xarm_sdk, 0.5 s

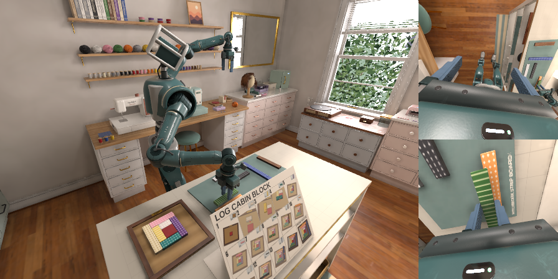R 144 -578 919, 0 0 -100, 27 -96 -1, 29. L 513 117 1385, 0 0 -100, 0 -100 0, 110. Base. Camera -212 -1173 1555, 37 81 -45, 91 -41 0
right.set_servo_cartesian([144.3, -577.5, 918.5, -179.7, 0.0, 15.7])
right.set_gripper_position(222)
left.set_servo_cartesian([512.9, 117.1, 1385.3, 180.0, 0.0, 0.0])
left.set_gripper_position(850)
base.move(0.0, 0.0, 0.0)

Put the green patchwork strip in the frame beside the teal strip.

right.set_servo_cartesian([10.1, -632.1, 916.4, -179.6, 0.2, 14.6])
right.set_gripper_position(179)
left.set_servo_cartesian([513.0, 117.0, 1385.3, 180.0, -0.1, 0.0])
base.move(0.2, 0.0, 0.0)
